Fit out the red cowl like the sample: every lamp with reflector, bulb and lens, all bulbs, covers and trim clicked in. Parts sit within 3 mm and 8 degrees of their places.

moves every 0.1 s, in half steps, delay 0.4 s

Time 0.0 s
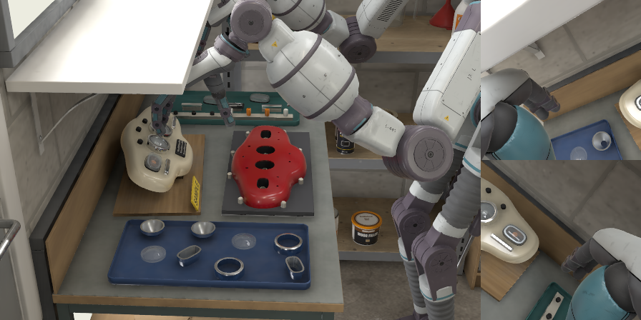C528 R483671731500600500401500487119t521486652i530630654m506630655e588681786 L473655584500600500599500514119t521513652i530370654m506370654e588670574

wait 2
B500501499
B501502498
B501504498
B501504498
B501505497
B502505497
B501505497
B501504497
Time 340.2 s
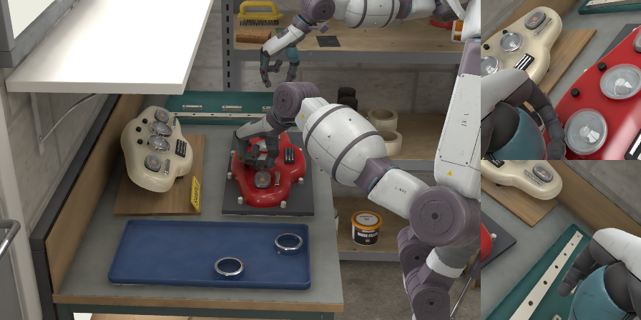C528 R525698745500600501401500488023t521528653i523588655m508554593e658650787 L506715640500600500587500450000t524452632i529435634m509445580e596686537

L496484496t501491496i501507496m500499498
L498472498t501496498i501504498m500500496
L508464501500496500500t500501501i499499501m500500496
L518462503500488500500t500503501i499498501m500499498e497504508
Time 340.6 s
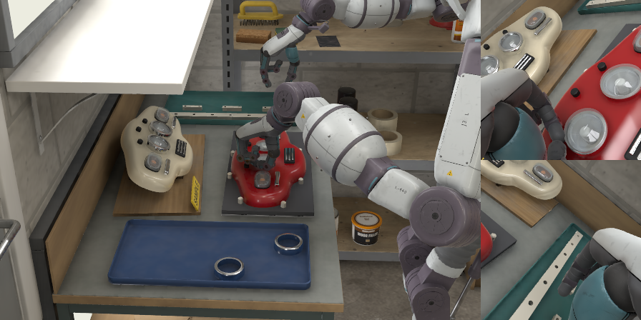C528 R525698745500600501401500488023t521528653i523588655m508554593e658650787 L506715639500600500587500450000t524452632i529435634m509446583e596686537

L530474508500482500500i499498501m500500501e513514519
L539488511498476500500t500501500i500500499m500500504e530522530
L537500510498478500500t501495498i501505498m500501504
L528502508500484500500t502491496i502509495m500500501
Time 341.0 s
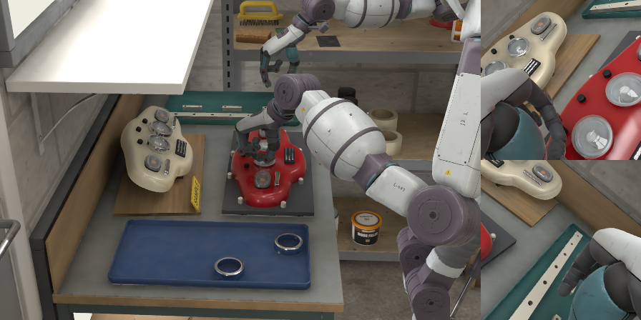C528 R525698745500600501401500488023t521528653i523588655m508554593e659650787 L507709639500600500588500452000t523452632i529435634m509445580e595685537

L516506503500492500500i501508496m500500498
Lt501496498i499503498m500500496
Lt500501501i498499501
Lt500503501i499497501m500499498
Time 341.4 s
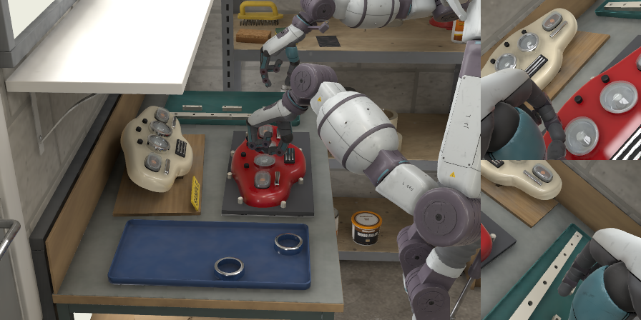C528 R525698745500600501401500488023t521528653i523588655m508554593e658650787 L514707641500600500594500466000t524451631i530436634m509445583e600689541

Lm500499501
L500494500t500505501i499495501m500500504
L500488500t500513503i498485502m500501508
L500482500t500518501i496478500m500502509
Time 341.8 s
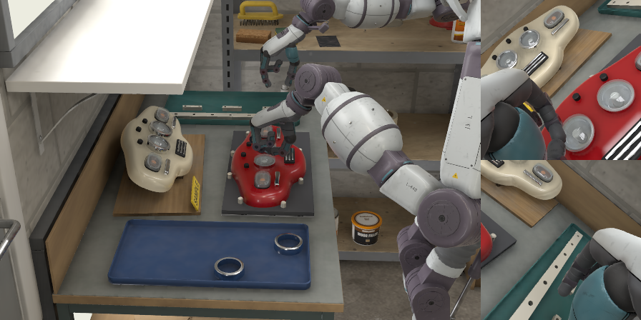C528 R525698745500600501401500488023t521528653i523588655m508554593e658650787 L515707641499600500595500468000t523452632i529435635m509445579e602690543

L500484500t500516501i497482499m500501509
L500488500i498490499m500500506
Lt500503499
hold
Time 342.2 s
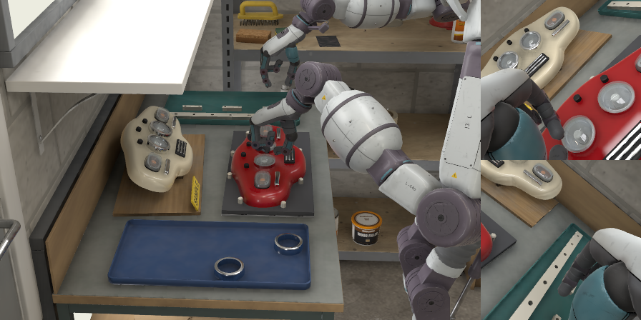C528 R525698745500600501401500488023t521528653i523588655m508554593e658650787 L515705641499600500595500468006t523461634i528424636m509446585e601690543

Li500501500
Li500501500
Lt501501504i499498505
Lt501509514i497487515
Lt500525519i497472518
Lt501535514i498468511
Lt498529505i500476502
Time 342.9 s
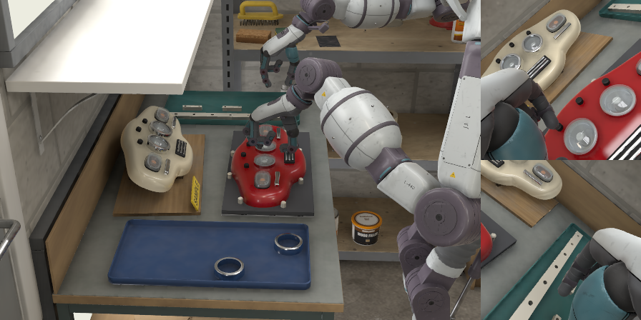C528 R525698745500600501401500488023t521528653i523588655m508554593e658650787 L515703641499600500595500468024t523473633i525411635m509446593e600690543

Lt497516499
hold
hold
hold
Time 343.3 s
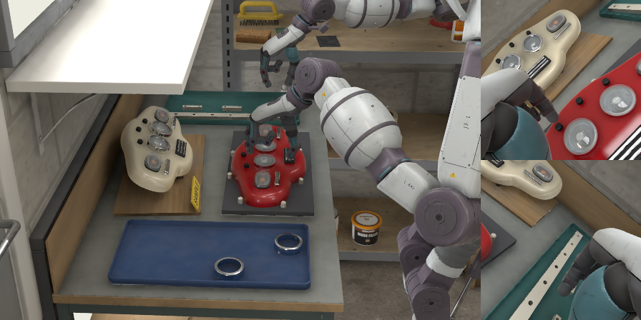C528 R525698745500600501401500488023t521528653i523588655m508554593e658650787 L515704641499600500595500468064t524498653i521381654m509446593e600690543

L501498482500506500500t500493502i500502501
L503494460500512500500t500490501i500506501
L506490432500520500500t500487501i500509501
L508488412500526500500t500489500i500510500
L509488398500530498500t499490500i499509500
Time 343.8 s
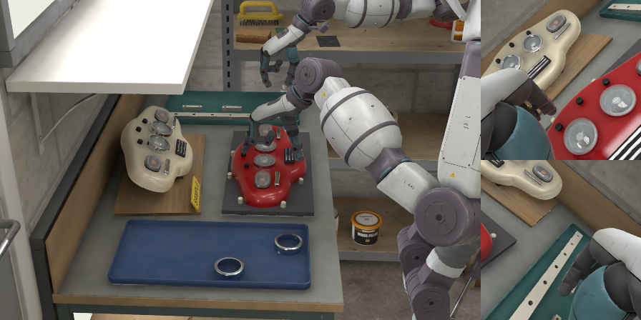C528 R525698745500600501401500488023t521528653i523588655m508554593e658650787 L515703641499600500595500468084t521514652i522372653m509446593e600690543

L509492394500530498500t499490500i499510500
L511494393502532498500t500495500i500510500
L511498393502534498500t500496500i500505500
L509504392500534500500t500497500i500504500
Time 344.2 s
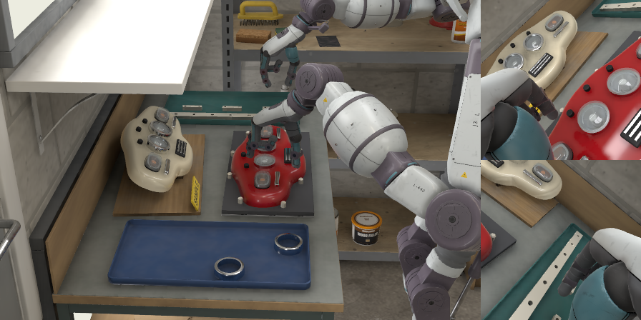C528 R525698745500600501401500488023t521528653i523588655m508554593e659650787 L517701626499600499588501453063t522498653i522384655m509446593e603678520

L509516394500534500500t500497500
L509528396500532498500t500499500i500503500
L508538402502532498500t501493500i501509500m500500497
L508550410500530498500t500499500i500501500m500499500
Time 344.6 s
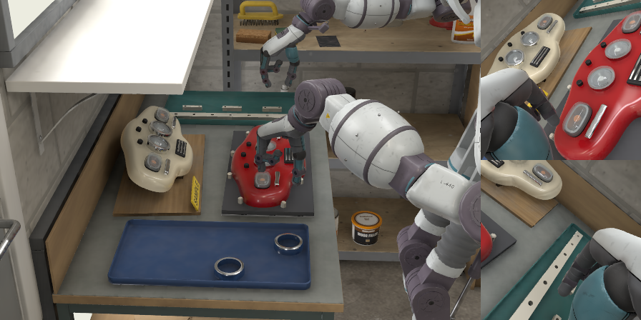C528 R525698745500600500401500488023t521528653i523588655m508554593e659650787 L519700607499600499577500436051t521491653i521394655m509446593e607661500

L507556420500528500500i500498500m500500501
L506548440500522500500
L505532460500516498500
L501516482
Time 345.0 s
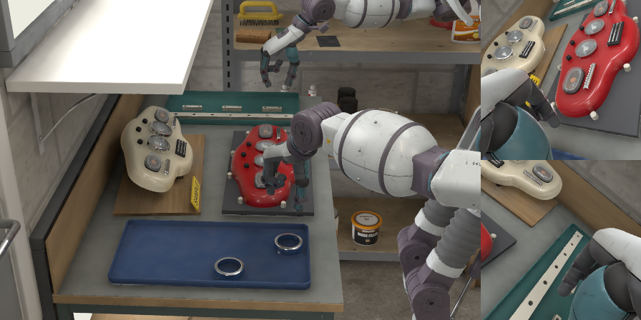C528 R525698745500600501401500488023t521528653i523588655m508554593e659650787 L521705586499600499559500419045t521488653i522399655m509446592e611635482

hold
L500500500500500500500
hold
L500500500
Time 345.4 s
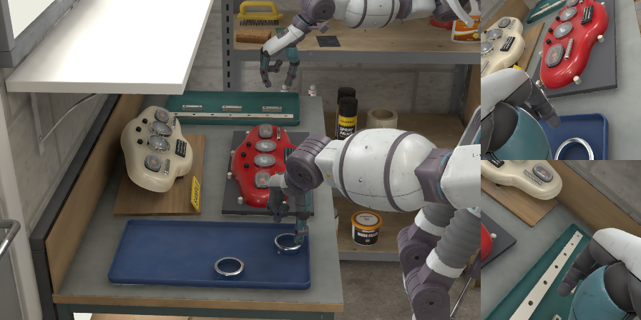C528 R525698745500600501401500488023t521528653i523588655m508554593e658650787 L522715572499600500544500410046t521487653i522397655m509446593e611625477

L500504500
L502514500
L504524500
L502530500
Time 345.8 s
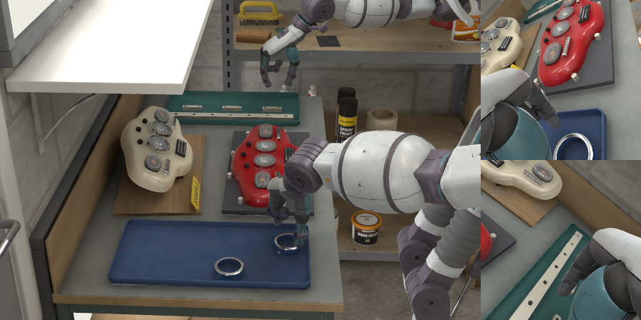C528 R525698745500600501401500488023t521528653i523588655m508554593e658650787 L522715572499600500544500410046t521487653i522397655m509446593e611625477

L500528502
L500516500
hold
L500500500
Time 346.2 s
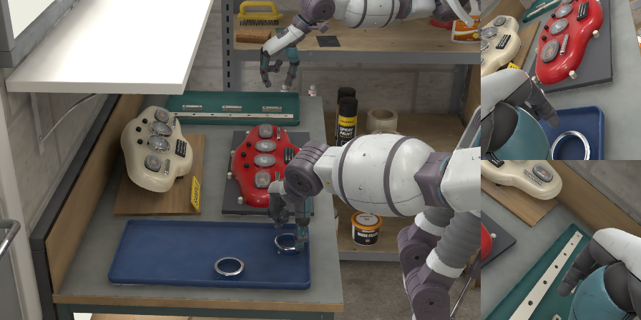C528 R525698745500600501401500488023t521528653i523588655m508554593e658650787 L522718572500600500544500410046t521487653i522397655m509446593e611626477

hold
Lt500498500i500502500
Lt500495500i500505500
hold
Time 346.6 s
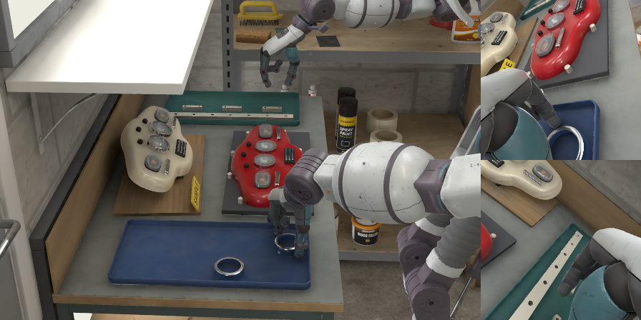C528 R525698745500600501401500488023t521528653i523588655m508554593e658650787 L522721572499600500544500410046t521487653i522397655m509446593e612629478

Lt500496500i500505500
Lt500496500i500505500
Lt500498500i500503500m500500499
Lt501492499i501507499m500500497
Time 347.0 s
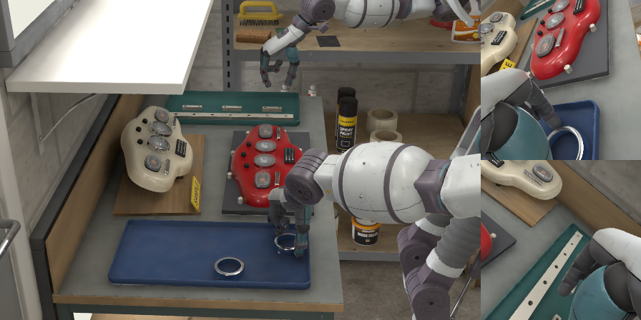C528 R525698745500600501401500488023t521528653i523588655m508554593e658650787 L522722572499600500544500410041t521485653i522400655m509446593e612629479

Lt501486498i502513498m500501496
Lm500500496
L500496500t500485498i501515498m500500496
L500490500m500500496
L500484500m500500496
L500482500i502514499m500500496
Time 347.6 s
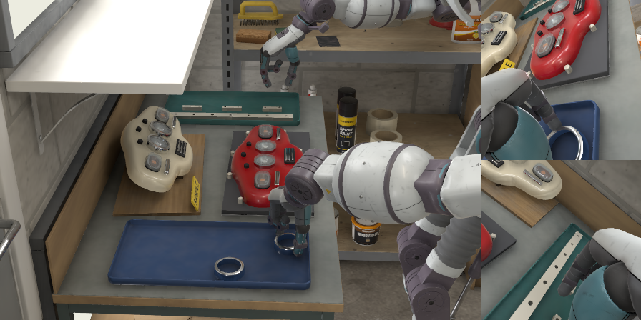C528 R525698745500600501401500488023t521528653i523588655m508554593e658650787 L522722572499600500544500410037t522482653i522403654m509446590e612629479

L500478500
L500478500m500500496
L500480500
L500486500
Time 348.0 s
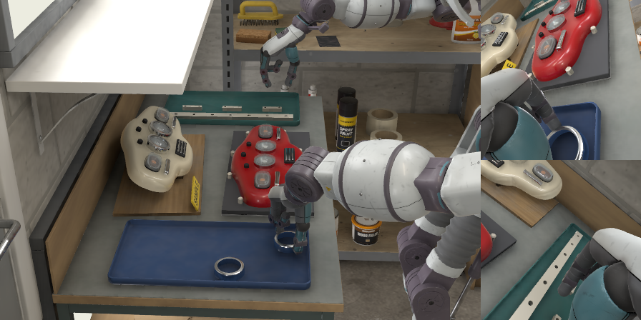C528 R525698745500600501401500488023t521528653i523588655m508554593e658650787 L522720572499600500544500410037t521482653i521403654m509446585e611628478

Li502515498m500498498
hold
hold
L500480502
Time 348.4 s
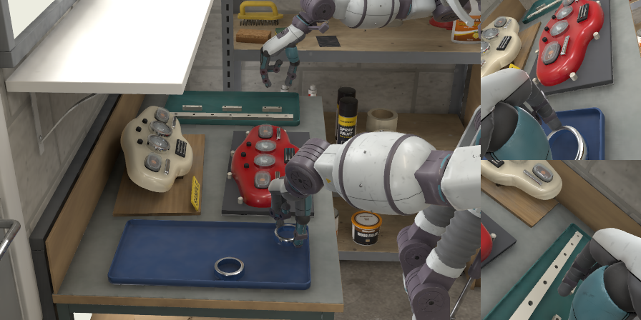C528 R525698745500600501401500488023t521528653i523588655m508554593e658650787 L522715572499600500544500410037t521482653i521403655m509446580e611625477

L499460508500500502500
L498436526498498504500
L497430548
L495442574498498504500
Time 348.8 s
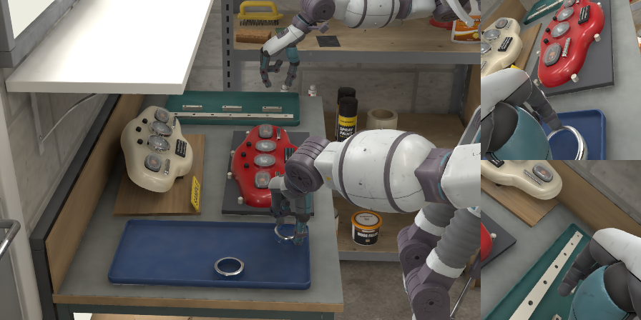C528 R525698745500600501401500488023t521528653i523588655m508554593e658650787 L522715572499600500544500410038t521482653i522403655m509444579e611624477

L494468594498498506500
L493488608498496506500
L491494610498496504500
L493498612498498504500
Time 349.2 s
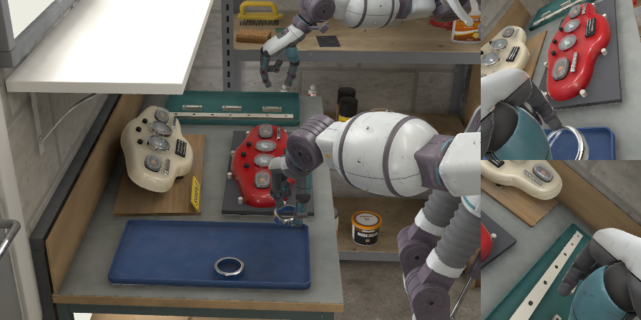C528 R525698745500600501401500488023t521528653i523588655m508554593e658650787 L522703577498600499545500411038t521482653i522403655m509444579e609621476

L491498610498498506500
L493500610498498506500
L493500610498498506500
L495500610498498504500
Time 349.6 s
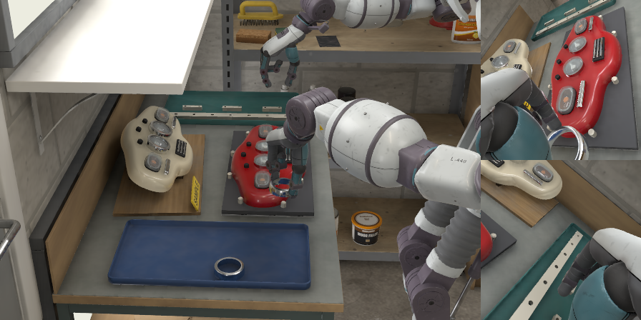C528 R525698745500600501401500488023t521528653i523588655m508554593e658650787 L521699598495600497547500412038t521482653i522403655m509444578e603643487

L493498610498498504500
L493498610498498506500
L493500610498498506500
L495500610498498504500
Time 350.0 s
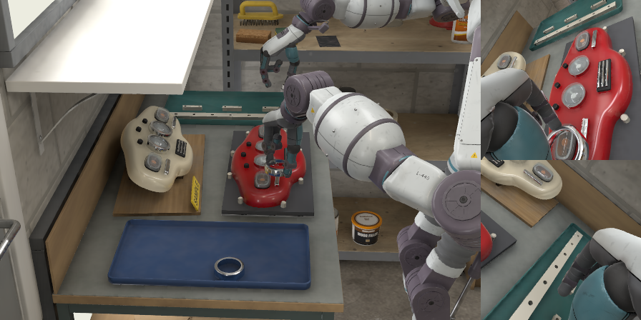C528 R525698745500600501401500488023t521528653i523588655m508554593e658650787 L518699621491599495548500412038t521482653i522403655m509444578e594663506

L493500608498498504500
L493504604498498506500
L494510592500498506500
L498520562
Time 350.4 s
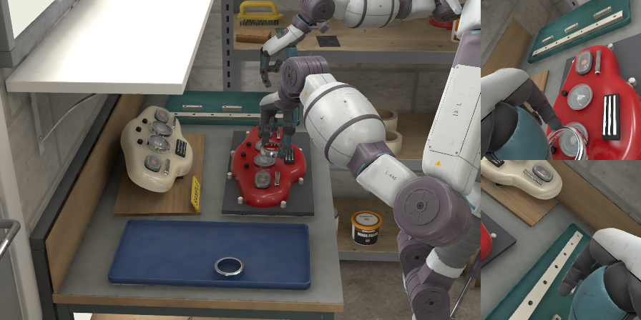C528 R525698745500600501401500488023t521528653i523588655m508554593e658650787 L517699644488599493550500413038t521482653i522403655m509444578e584677528

L500528528500500502500
L502524506
hold
hold
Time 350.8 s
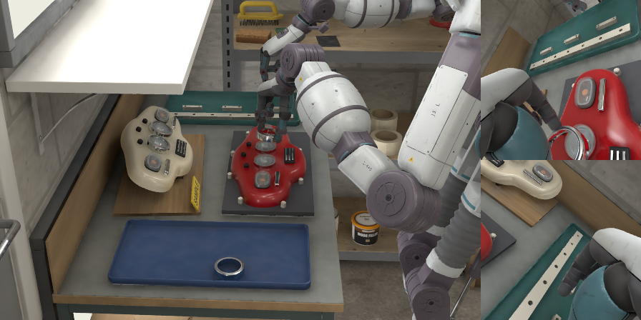C528 R525698745500600501401500488023t521528653i523588655m508554593e658650787 L515700665486599491551499414038t521482653i522403655m509444578e577684549

hold
L498506500
L496510500502498502500
L498512500
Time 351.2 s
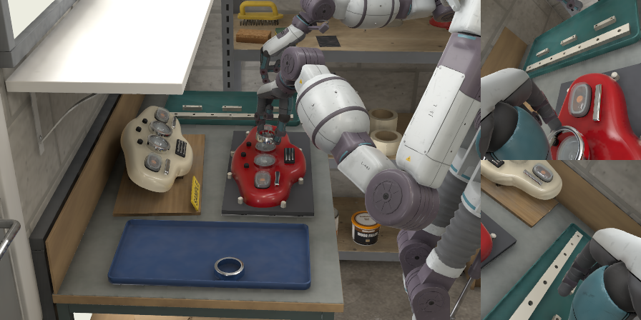C528 R525698745500600501401500488023t521528653i523588655m508554593e658650787 L515704669485598490551500414038t521482653i522403655m509444578e578686553

L498510500
L496508498500500498500
L494506498502500496500
L494502496502500496500
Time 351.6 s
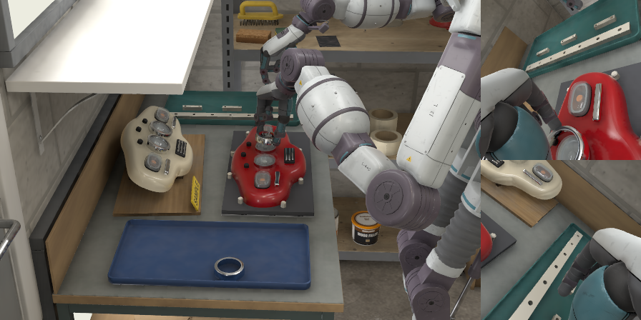C528 R525698745500600501401500488023t521528653i523588655m508554593e658650787 L515705669484598491552500414038t521482653i522403655m509444578e578686552

L494502496504500494500
L492504495507500488500
L492506495511500483500
L490504493513500479500
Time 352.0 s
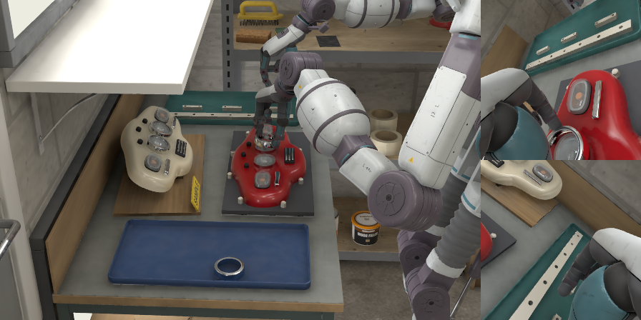C528 R525698745500600501401500488023t521528653i523588655m508554593e658650787 L514707669485599492552501415038t521482653i522403655m509444578e579686552

L490504495514500477500
L492504497511500483500
L498504500507500488500
L504504500
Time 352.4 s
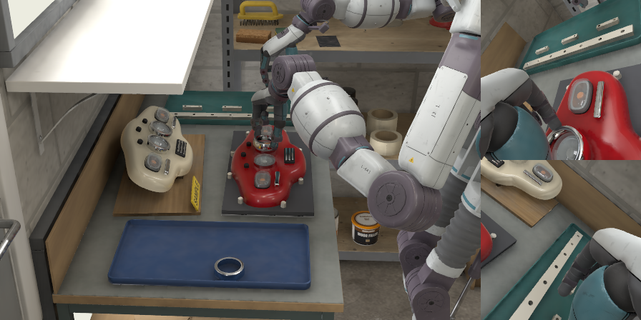C528 R525698745500600501401500488023t521528653i523588655m508554593e658650787 L513707668493600497552501415038t521482653i522403655m509444578e578685551

L506502502500500502500
L508504505495500510500
L506504504491500513500t502486498
L502506502493500510500
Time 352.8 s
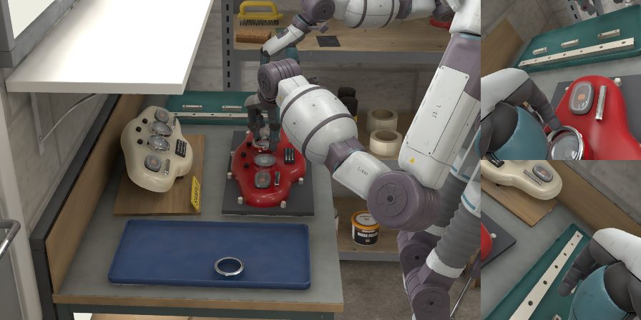C528 R525698745500600501401500488023t521528653i523588655m508554593e658650787 L512708668506600504552501415038t521482653i522403655m509444578e578685549

L500506500
hold
hold
hold
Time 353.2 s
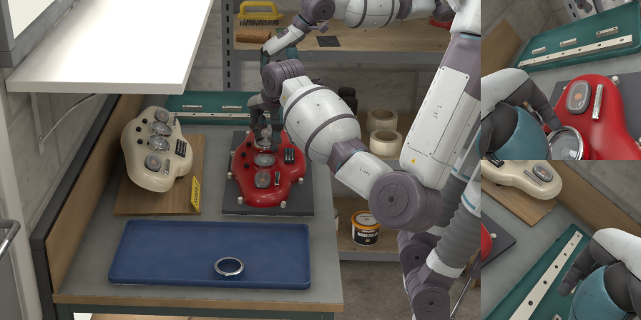C528 R525698745500600501401500488023t521528653i523588655m508554593e658650787 L513709669501600501552501415038t521482653i522403655m509444578e579685550

Lt500493500i500507500
Lt499500500i500501500
Lt500501500i500499500
hold
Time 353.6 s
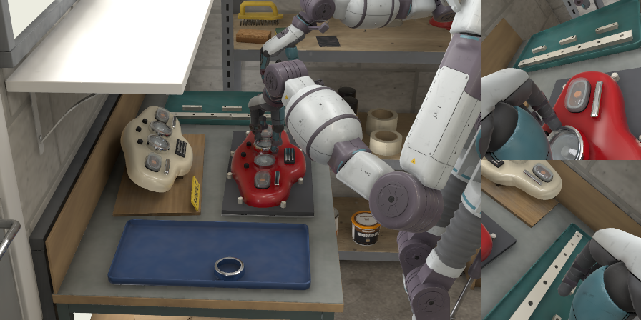C528 R525698745500600501401500488023t521528653i523588655m508554593e658650787 L513710668499600500552501415038t522482653i522403654m509444578e579685550

Lt501500500i500499500
Lt500501500
Lt500504500i500497500
Li501497500
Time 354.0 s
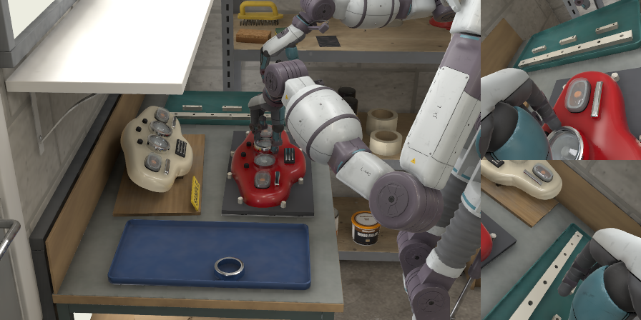C528 R525698745500600501401500488023t521528653i523588655m508554593e658650787 L513710668499600500552501415041t522484653i521401655m509444578e579685550

Lt500502500i500498500m500501503
Li500499500m500502508
Lm500502509
L500498500t499499500m500501509
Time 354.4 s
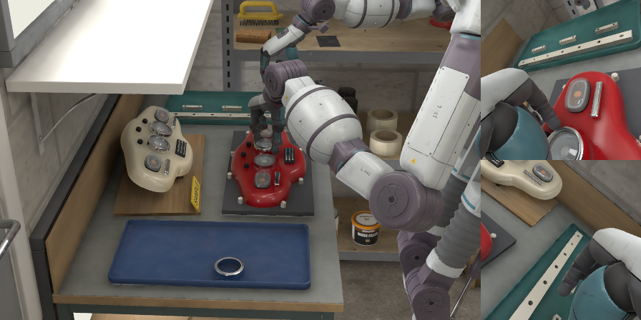C528 R525698745500600501401500488023t521528653i523588655m508554593e658650787 L513710668499600500552501415044t522486653i521399655m509444578e579685550

L500492500m500500506
L498484500m500499504
L498482500
L496484500
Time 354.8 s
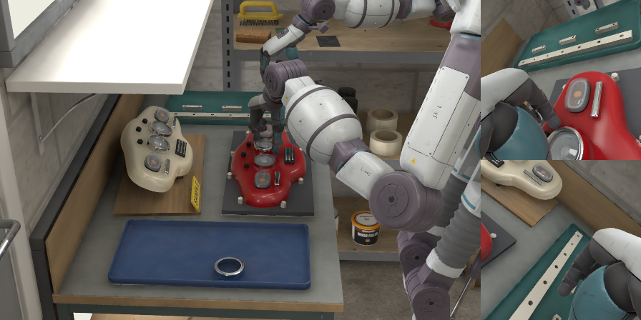C528 R525698745500600501401500488023t521528653i523588655m508554593e658650787 L513710668499600500552501415045t522487653i522398655m509446587e579685550

L496490500m500500501
hold
hold
hold
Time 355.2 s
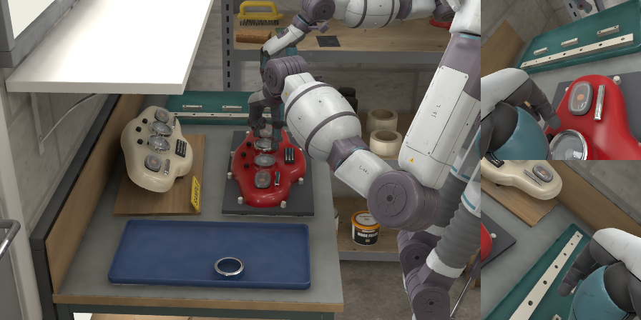C528 R525698745500600501401500488023t521528653i523588655m508554593e658650787 L513707668499600500552501415044t521486653i522398655m509446592e578685550

Lt500496500i500503500
Lt500493500i500507500
Lt500490500i500510500
Lt500489500i501511500
Lt500497500i500504500
Lt501486498i502514498m500500497
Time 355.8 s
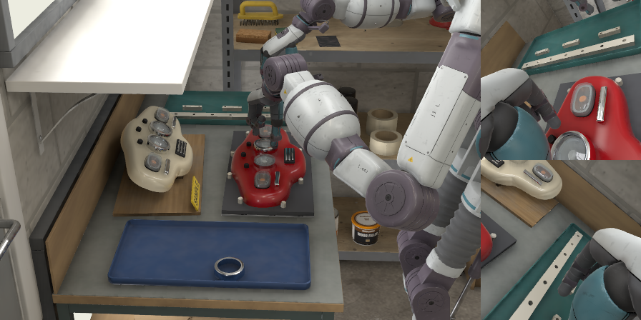C528 R525698745500600501401500488023t521528653i523588655m508554593e658650787 L512706668499600500552501415041t521484653i522400655m509446593e577685550

Lt500501500i500502500m499500500
Lt500499500m500500501
Li499496501
hold
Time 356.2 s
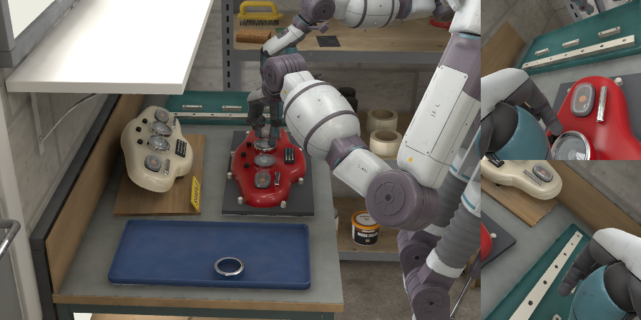C528 R525698745500600501401500488023t521528653i523588655m508554593e658650787 L512706668499600500552501415027t521475653i522410655m509446593e577685550

L500502500
L502504500
L502512498
L502522498
L500528500
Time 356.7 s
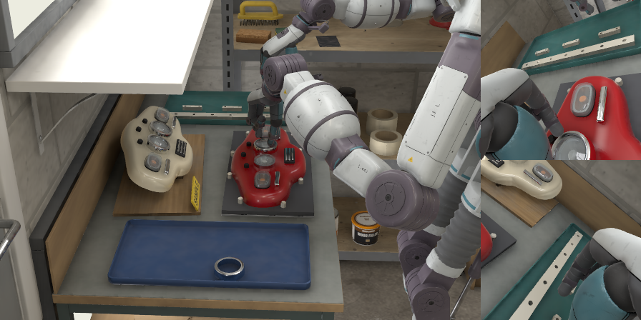C528 R525698745500600501401500488023t521528653i523588655m508554593e658650787 L512706668499600500552501415023t522472653i522412655m509446593e577685550

L500536500
L500542500t500499501
L502548498
L502550498t500500501
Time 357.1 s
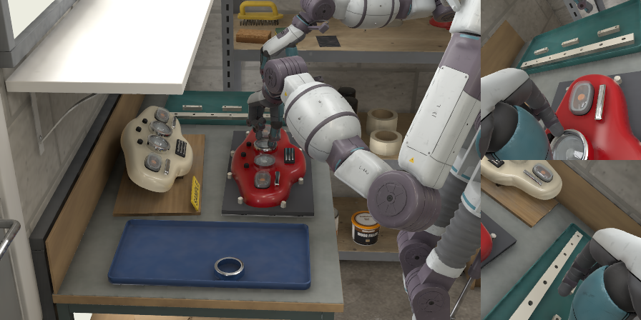C528 R525698745500600501401500488023t521528653i523588655m508554593e658650787 L513708668499600501552501415023t522472653i522413655m509446593e578685550

Lt501496500i501504500m500500499
Lt501492499i501508499m500501496
Lt501493499i501507499
Lt501495500i501505500m500500496
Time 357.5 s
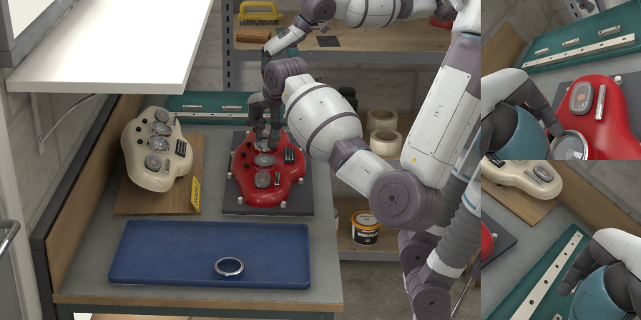C528 R526698745500600501401500488023t521528653i523588655m508554593e659650787 L512708669498600501553502415023t521473653i522413654m509446593e578685550

L500542496t501496500i500503500m500500498
L500528496498502498500t501503501i500495501m500500501
L500514498t501511501i499487501m500500503
L500502498t501514501i499485501
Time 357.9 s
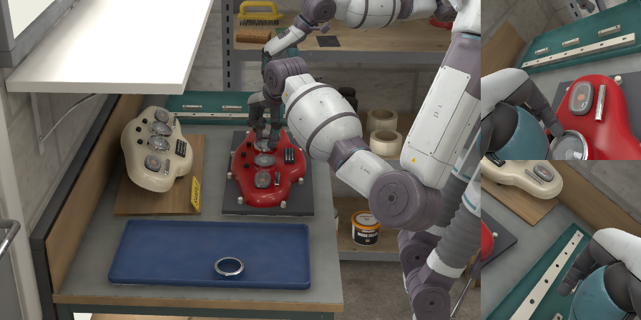C528 R526699745500600501401500488023t521528653i523588655m508554593e659650787 L512708669498600501553502415023t520473652i522414654m509446590e578685550

L500494498t501516501i499482500m500500503
L498484500t501510500i500492499m500499502
L500486500t500503500i500498500
Lt500499500i500501500
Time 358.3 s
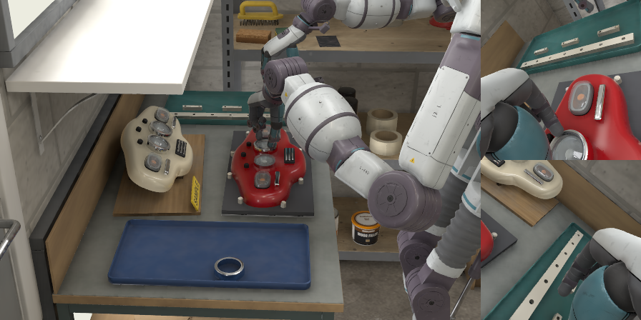C528 R525699745500600501401500488023t521528653i523588655m508554593e659651787 L513708669499600500552501415023t521473653i522412654m509446590e578685550

Li500502500
hold
hold
hold
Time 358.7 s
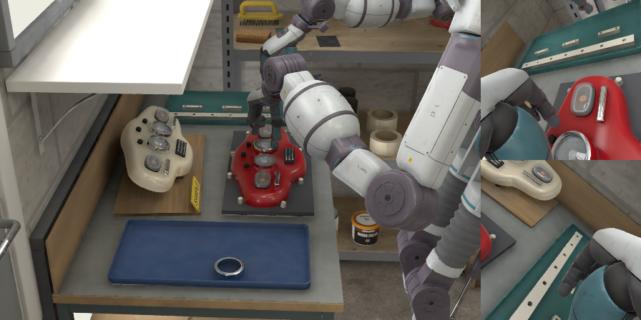C528 R525698745500600501401500488023t521528653i523588655m508554593e658650787 L512706668499600500552501415048t522489653i521396654m509446592e577685550

hold
L502504500
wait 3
L497490486500498500500t500501500i500499500
L494478466500496500500
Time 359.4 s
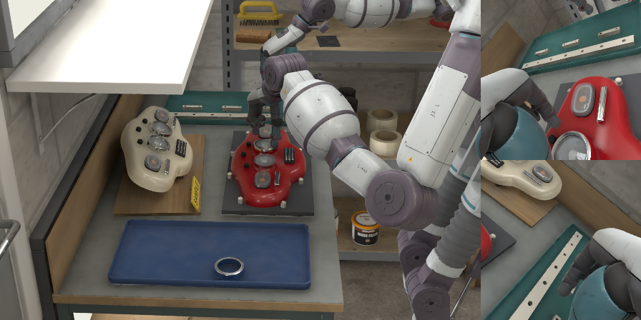C528 R525698745500600501401500488023t521528653i523588655m508554593e658650787 L512706668499600500552501415045t522487653i521397655m509445593e577685550

L486480435500492500500
L482492407500488500500
L479500390500486500500
L479502386500486500500
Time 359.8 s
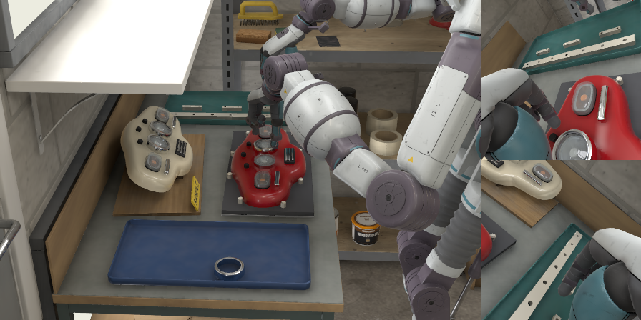C528 R525698745500600501401500488023t521528653i523588655m508554593e658650787 L512704665499600500553501415046t522487653i521397655m509445593e577684548

L477502388500488500500
L477502388500488498500
L477502386500486500500
L477504386498486500500
